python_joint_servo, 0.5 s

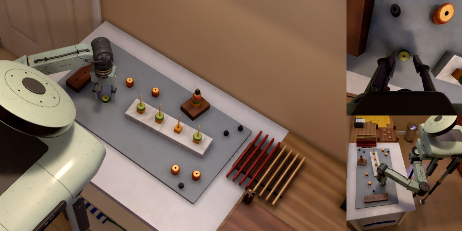R joints -89 96 78 126 -101 -96 -64, 569 164 52, 0 0 -100, 44 -90 0, 45. Torso joints 591. Base. Camera -278 -679 1649, 48 30 -82, 60 -80 6
arm.servo_j([-1.552, 1.668, 1.365, 2.196, -1.771, -1.680, -1.118])
arm.gripper.move(0.045)
torso.move(0.591)
base.move(0.000, 0.000, 0.000)

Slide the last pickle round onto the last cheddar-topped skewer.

arm.servo_j([-1.554, 1.655, 1.413, 2.207, -1.733, -1.649, -1.120])
